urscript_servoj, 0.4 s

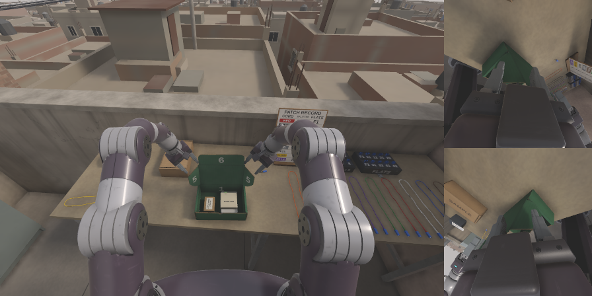R joints 4 35 23 72 31 47 12, 564 -143 206, 13 37 -92, -59 -72 -37, 56. L joints 4 44 11 75 30 50 12, 574 137 204, 9 -38 -92, 56 -74 36, 57. Torso joints 777. Base. Camera 27 0 837, 72 -1 -69, -1 -100 0
servoj([0.0785, 0.6171, 0.4022, 1.2636, 0.5422, 0.8245, 0.2179]) # right
rq_move(103) # right
servoj([0.0674, 0.7711, 0.1833, 1.3111, 0.5279, 0.8724, 0.2098]) # left
rq_move(102) # left
set_torso([0.777])
set_base([0.000, 0.000, 0.0000])

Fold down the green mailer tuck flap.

servoj([0.0751, 0.5732, 0.4060, 1.2932, 0.5189, 0.8078, 0.2076]) # right
rq_move(120) # right
servoj([0.0676, 0.7700, 0.1839, 1.3122, 0.5291, 0.8711, 0.2081]) # left
set_base([0.000, 0.000, -0.0001])
